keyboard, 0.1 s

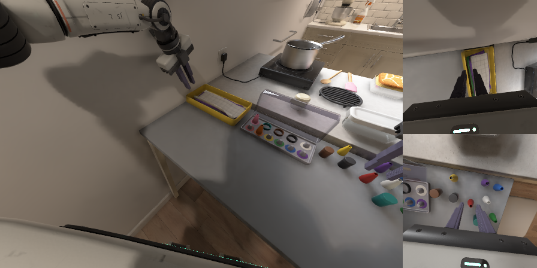R 524 361 183, 0 100 0, 77 0 -64, 38. L -50 283 548, 26 90 35, 59 -43 68, 20. Base. Head 10 48. Camera 424, 0 74 67, 100 0 0

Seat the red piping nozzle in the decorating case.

R> d1 f2
